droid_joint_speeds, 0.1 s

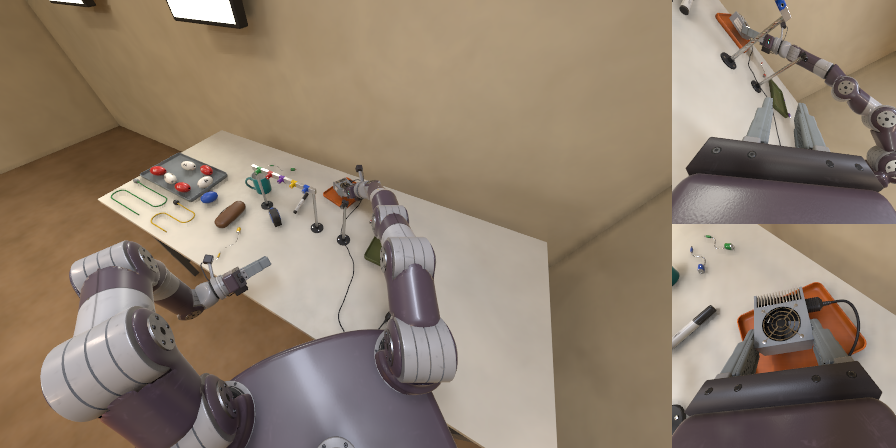R joints 16 73 25 22 -110 -26 -86, 771 -296 859, 78 20 -59, 24 -97 -1, 70. L joints 21 32 55 88 -90 -89 -127, 425 90 945, 36 -93 -2, -62 -26 74, 32. Torso joints 687. Base. Camera 18 -22 1559, 62 -18 -77, -28 -96 0

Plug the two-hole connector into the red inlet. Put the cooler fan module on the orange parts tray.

[-0.02, 0.19, -0.10, -0.06, -0.02, 0.05, -0.02, 0.36, 0.00, 0.00, 0.00, 0.00, 0.00, 0.00, 0.00, 0.66, 0.001, 0.000, 0.000, 0.00]
